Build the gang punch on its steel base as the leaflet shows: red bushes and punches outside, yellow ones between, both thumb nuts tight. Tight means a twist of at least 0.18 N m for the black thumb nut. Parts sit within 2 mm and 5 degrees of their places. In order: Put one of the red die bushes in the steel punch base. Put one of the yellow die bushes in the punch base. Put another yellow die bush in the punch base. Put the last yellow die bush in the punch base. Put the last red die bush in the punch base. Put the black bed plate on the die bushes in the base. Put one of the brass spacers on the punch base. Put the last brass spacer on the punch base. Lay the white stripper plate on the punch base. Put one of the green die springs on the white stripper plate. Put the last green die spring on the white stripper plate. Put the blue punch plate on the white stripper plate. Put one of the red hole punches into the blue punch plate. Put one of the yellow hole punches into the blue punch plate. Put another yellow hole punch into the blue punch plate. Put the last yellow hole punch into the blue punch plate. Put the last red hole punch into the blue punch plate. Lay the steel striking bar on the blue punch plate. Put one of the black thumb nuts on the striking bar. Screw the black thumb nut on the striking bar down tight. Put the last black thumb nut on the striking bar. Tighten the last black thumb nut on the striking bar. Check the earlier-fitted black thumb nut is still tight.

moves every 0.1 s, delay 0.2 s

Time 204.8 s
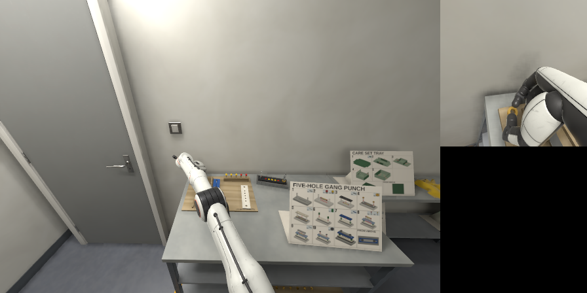C528 R450682477480597516561500579006t525546654i526583656m509563592r485560582l469558574e492607345

hold
R506489498
R513479498500499500500
R528473498500497500500t500505499r500501499
R542476497500496501500t500504499m500501499
R550480497499496501500t500505499
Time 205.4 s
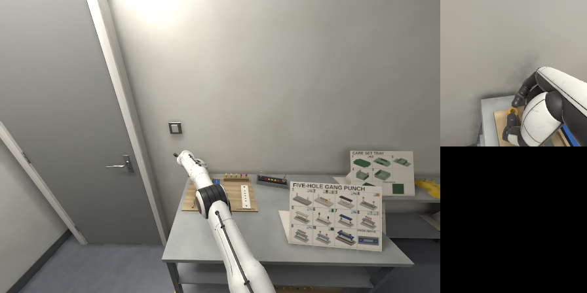C528 R454677477480597516560500580006t525546654i526583656m509563592r485560582l469558574e493602344

R552484497499495501500t500505498i500495498r500501499l500501499
R552488497499495501500t500506498m500500499r500501498
R554488496499495500500t500507497i501493497
R554489497499495500500m500500499
R553490497499496501500t501509496i502492496
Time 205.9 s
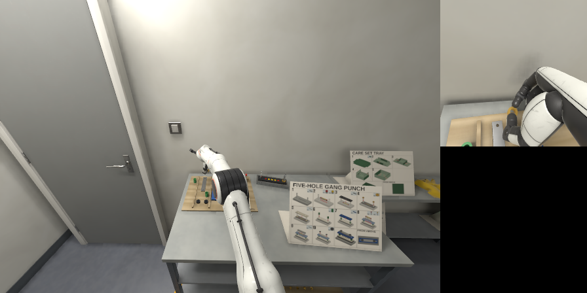C528 R481668476477597513552501585006t524546655i525584657m509564590r486561580l469559573e507581340

R552492497499496501500
R553491497500495501500m500500499
R554491497500495500500
R553491497500495500500
R553493496499495501500
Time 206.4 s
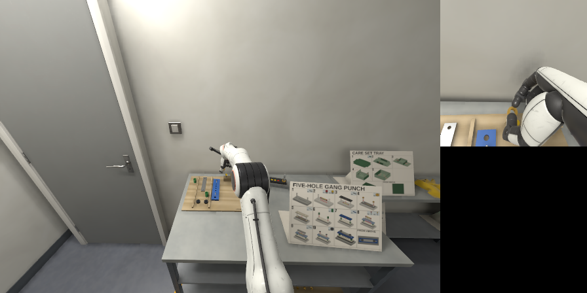C528 R510663474475596510544502590006t525546655i526584657m509564589r486561580l469559573e522572337

R553493497499495501500
R553492497500495501500
R552493496500496501500
R553493497500496500500
R554494497499495500500
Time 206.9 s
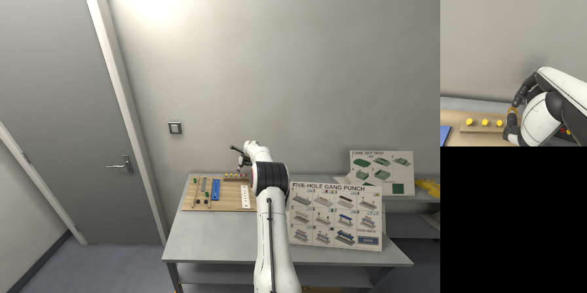C528 R539660473473596506535504593006t525546655i526584657m509564589r486561580l469559573e536571336

R553496497499495501500
R551497497500495501500
R549500497500495501500
R543503497500496501500
R527510498
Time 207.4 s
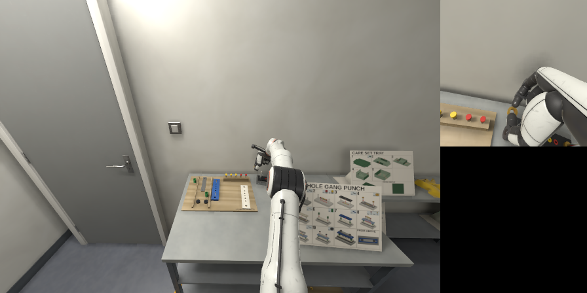C528 R568658472472596503526505596006t525546655i526584657m509564589r486561580l469559573e550577338

R510513499
R501509499
Rt500507497i500493497l500500499
Rt500504498i500495498
R499498498500500499500i500496498m500500501l501500500
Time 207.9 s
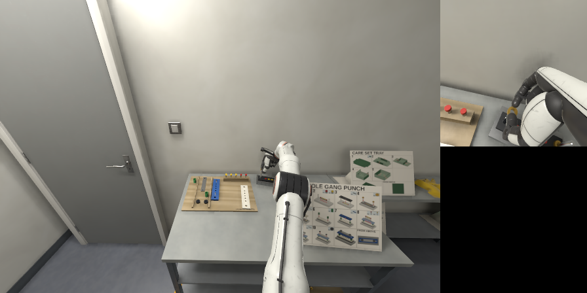C528 R578663471471596502523505597006t525546655i526584657m509564589r486561580l469559573e557585341

Rr500500501l501500501
Rm500500502
R499499499l501499501
hold
R498499499
R497498499
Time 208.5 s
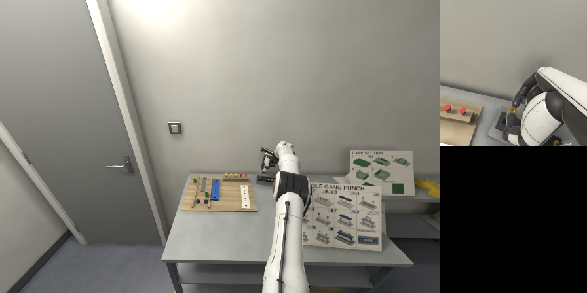C528 R578663471472596502523505597006t525546655i525584657m509564591r486561581l469559573e556584341

R497498499
hold
hold
R499501499
R499503499501500500500
R499503498
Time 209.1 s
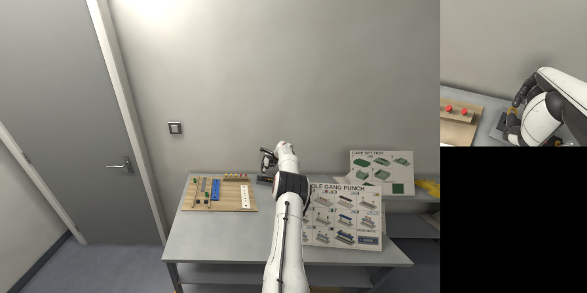C528 R577663471472596502523505597006t525546655i525584657m509564591r486561581l469558573e556584341

R500501499
R500501499
hold
R499501499
R498500498
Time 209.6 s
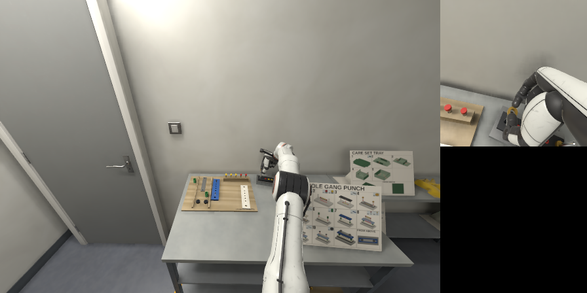C528 R577665471472596502523505597006t525546655i525584657m509564591r486561581l469558573e556584341

R499500497
R500500498
R501501499
hold
R500500500
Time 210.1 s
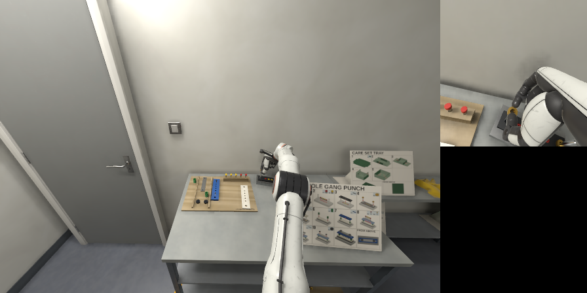C528 R577665471472596502523505597006t524546654i525584657m509564591r486561581l469558573e556584341

R499500500
hold
R499500498
hold
hold
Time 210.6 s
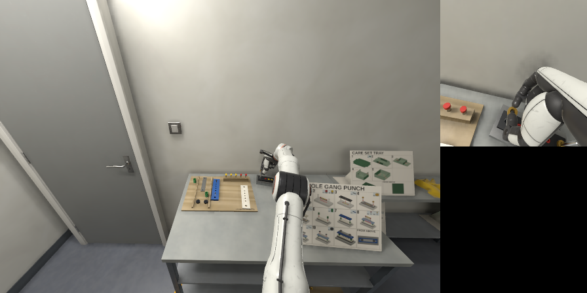C528 R577666471472596502523505597006t524546654i525584657m509564591r486561581l469558573e556585341

hold
R499498499
hold
R499498499
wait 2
R500504499
R500511499
